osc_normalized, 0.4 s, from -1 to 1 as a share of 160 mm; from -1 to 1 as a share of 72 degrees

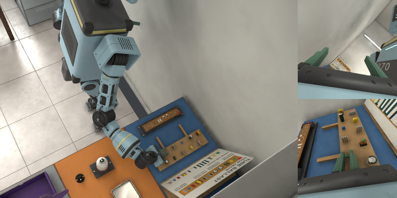R 175 -694 830, 78 13 -61, 16 -99 0, 14. L 253 93 1030, 45 -75 49, -83 -14 54, 110. Base. Camera -294 -1039 2464, 28 38 -88, 92 -38 13

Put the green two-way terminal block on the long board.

[0.012, 0.016, 0.081, 0.000, 0.000, 0.000, 1.00, 0.000, 0.000, 0.000, 0.000, 0.000, 0.000, -1.00, 0.000, 0.000, 0.000]
